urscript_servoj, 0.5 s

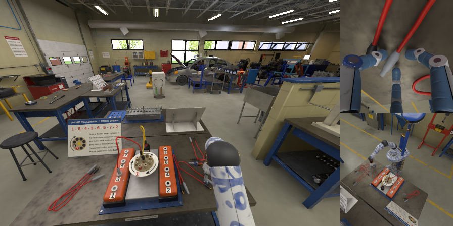R joints -21 44 -19 95 12 45 29, 548 38 16, -3 -9 -100, 86 -51 2, 37, tips 0 -27 146, 23 13 146, -23 13 146. Torso joints 558. Base. Camera 28 174 752, 86 22 -46, 25 -97 0
servoj([-0.3655, 0.7749, -0.3403, 1.6600, 0.2109, 0.7863, 0.4980])
rq_move(189)
set_thumb([0.000, -0.027, 0.146])
set_index([0.023, 0.013, 0.146])
set_middle([-0.023, 0.013, 0.146])
set_torso([0.558])
set_base([0.000, 0.000, 0.0000])

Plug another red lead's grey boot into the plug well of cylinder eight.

servoj([-0.3652, 0.7779, -0.3398, 1.6611, 0.2104, 0.7855, 0.4973])
rq_move(228)
set_thumb([0.000, -0.016, 0.146])
set_index([0.014, 0.008, 0.147])
set_middle([-0.012, 0.007, 0.146])
set_base([0.000, 0.000, -0.0001])
